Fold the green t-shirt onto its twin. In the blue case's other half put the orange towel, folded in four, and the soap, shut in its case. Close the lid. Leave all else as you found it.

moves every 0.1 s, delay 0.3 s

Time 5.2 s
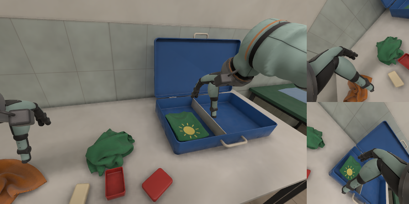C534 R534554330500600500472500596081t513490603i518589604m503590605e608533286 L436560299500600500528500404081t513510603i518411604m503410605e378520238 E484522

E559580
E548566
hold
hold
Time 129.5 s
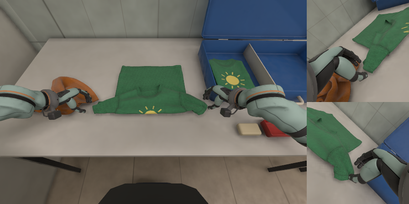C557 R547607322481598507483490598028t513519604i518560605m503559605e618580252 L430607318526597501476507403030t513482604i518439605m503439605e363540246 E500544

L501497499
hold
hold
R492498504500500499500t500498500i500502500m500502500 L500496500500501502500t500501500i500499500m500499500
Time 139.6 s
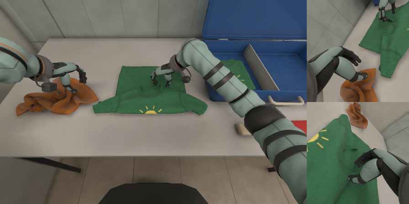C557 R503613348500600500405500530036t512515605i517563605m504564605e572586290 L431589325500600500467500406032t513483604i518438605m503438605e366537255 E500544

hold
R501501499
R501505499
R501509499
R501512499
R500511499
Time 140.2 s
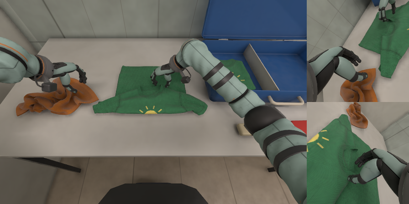C557 R503614348501600500405501530036t512515605i517563605m504564605e572587289 L431589325500600500467500406032t513483604i518438605m503438605e366537255 E500544

R500509499
R501505499
hold
hold
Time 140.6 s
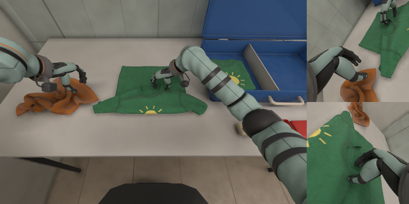C557 R503619348501600500405501530036t512515605i517563605m504564605e571589288 L431589325500600500467500406032t513483604i518438605m503438605e366537255 E500544

Rt500503499i500498500m500498500
Rt500506499m500499500
Rt501511498i500495499m500498499
Rt501514497i500493499m500497499
Rt501515496i500491498m500495499
Rt501515496i500490498m500494499
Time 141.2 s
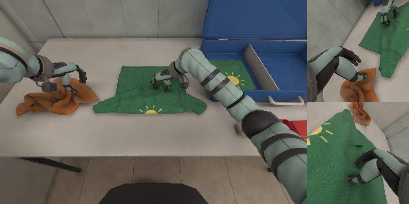C557 R503620348501600500405501530031t513519604i517562605m504563605e571589288 L431589325500600500467500406032t513483604i518438605m503438605e366537255 E500544

Rt501512496i500492498m500494499
Rt501508498i500494499
Rt500506499i500495499m500496500
Rm500496500
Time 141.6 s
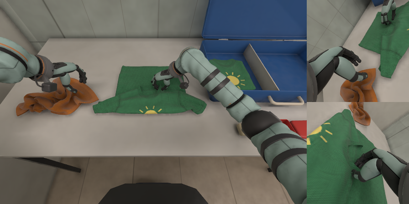C557 R503620348501600500405501530007t514535600i517552603m504557604e571589288 L431589325500600500467500406032t513483604i518438605m503438605e366537255 E500544

Rt500506499i500494499m500496500
Rt501507497i499493498m500496499
Ri499492498m500496499
Rt501508497i499491497m500496499
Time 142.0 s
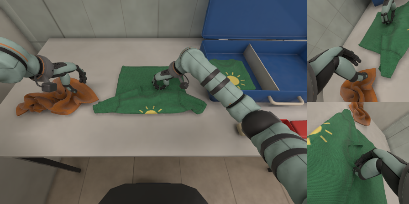C557 R503620348501600500405501530000t514539600i518550603m504553604e571589288 L431588325500600500467500406032t513483604i518438605m503438605e366537255 E500544

hold
Rm500497499
Rt501509496i500491497m500496499
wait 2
R501496498t501510496i500490496
R500493498
R500491498
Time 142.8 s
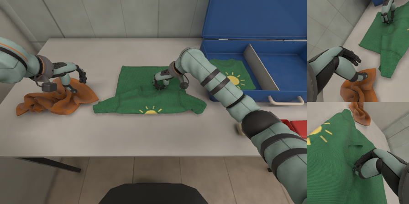C557 R503620348501600500405501530000t514539601i517549604m504549604e571589288 L431589325500600500467500406032t513483604i518438605m503438605e366537255 E500544

R501489497m500496499
R501487496i500489496
R500485495t501510495
R500483492500501500500
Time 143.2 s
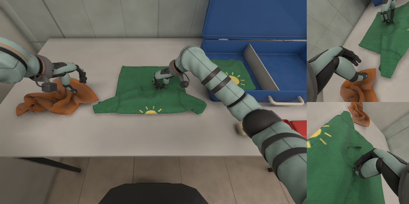C557 R503617347501600500405500530000t514540601i517549604m504549604e572588288 L431589325500600500467500406032t513483604i518438605m503438605e366537255 E500544

R500480489500502500500t501511495m500496498
R500481489
R500485490500502501500
R501491494
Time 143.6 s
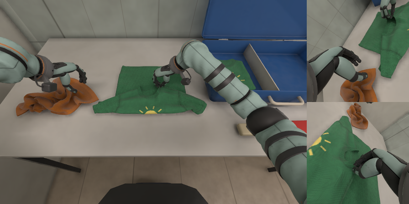C557 R503610344501600500405501532000t514539601i518549604m503548604e575586289 L431589325500600500467500406032t513483604i518438605m503438605e366537255 E500544

hold
R501498499
hold
hold
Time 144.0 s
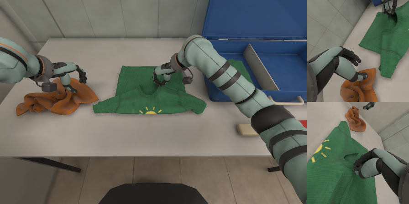C557 R503606342500600500406500533000t514539601i518549604m503548604e577585289 L431589325500600500467500406032t513483604i518438605m503438605e366537255 E500544

R500494495499501498500
R500488491499502496500
R500485487499503496500
R500483485498503496500
R501485483498503495500
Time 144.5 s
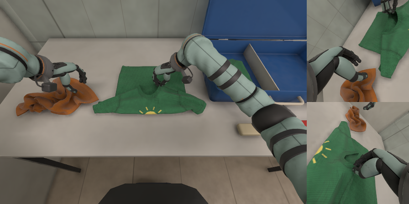C557 R503604340503600499406503535000t514539601i518549604m503548604e577583290 L431588325500600500467500406032t513483604i518438605m503438605e366537255 E500544

R500487483499503496500
R500489482499504497500
R501491481499504497500e502495501
R501492480500503497500
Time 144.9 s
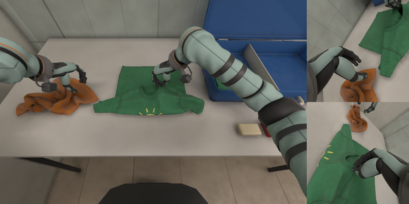C557 R503598333510599497409510539000t514539601i518549604m503548604e579577292 L431589325500600500467500406032t513483604i518438605m503438605e366537255 E500544

R501493480500503498500
R501494480499504498500
R501495479499504498500
R501496479500503498500
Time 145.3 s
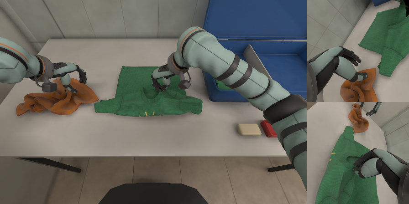C557 R503595325514599496411514544000t514539601i518549604m503548604e582575293 L431589325500600500467500406032t513483604i518438605m503438605e366537255 E500544

R500497479499502498500
R500499479499502498500
R501500479499501498500
R501502479498501499500e501502500
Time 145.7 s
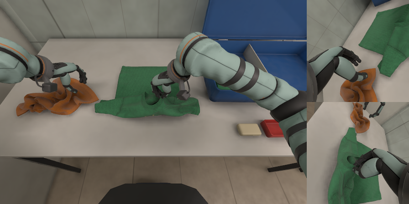C557 R503594316517598495414517549000t514540601i518549604m503548604e583571293 L431589325500600500467500406032t513483604i518438605m503438605e366537255 E500544

R501504479498501499500e500504499
R501506479498501498500
R501507479
R501508480498501499500
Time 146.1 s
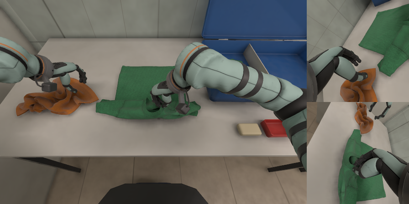C557 R503595306519598493416520550000t514540601i518549604m503548604e584571293 L431588325500600500467500406032t513483604i518438605m503438605e366537255 E500544

R501508481498501499500
R501509482498501499500
R500510484497501499500
R500512485
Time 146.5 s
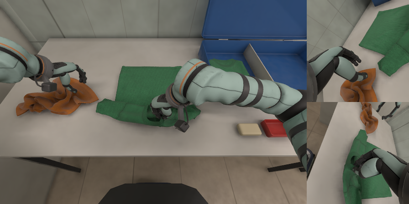C557 R503599298521597490417523551000t514540601i518549604m503548604e585572292 L431588325500600500467500406032t513483604i518438605m503438605e366537255 E500544

R501514485498500500500e500517492
R501518485497500500500
R501520485497500500500
R501520487498500500500
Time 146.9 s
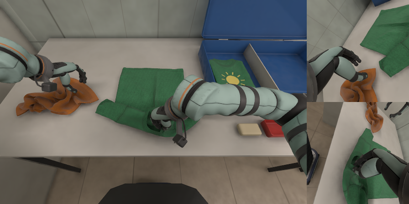C557 R503605291522597487418525551000t514540601i518549604m503548604e585576290 L431589325500600500467500406032t513483604i518438605m503438605e367537255 E500544

R501518489
R500513492499500500500
R500508494
hold
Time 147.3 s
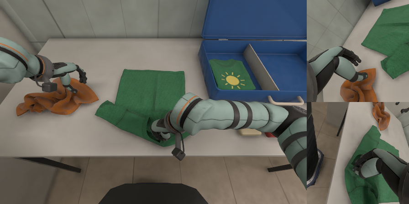C557 R504616285522596483418527550000t514540601i518549604m503548604e585584286 L431589325500600500467500406032t513483604i518438605m503438605e366537255 E500544

R501500498
hold
hold
hold
